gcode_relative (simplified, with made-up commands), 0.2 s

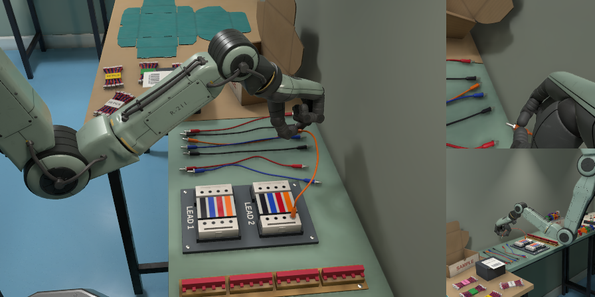R 644 163 93, 24 -14 -96, 84 52 13, 0, tips 22 44 129, 25 65 131, 8 53 77, -14 51 69. Base. Camera 416 -525 633, 8 77 -64, 100 -9 1

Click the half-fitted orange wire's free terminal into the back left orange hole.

G91 G1 X-2.0 Y-2.7 Z8.7 A-2.9 B-3.5 C6.8 S0.2
M100 (thumb) 0.9 1.3 -1.1
M100 (middle) 0.0 1.1 -1.1
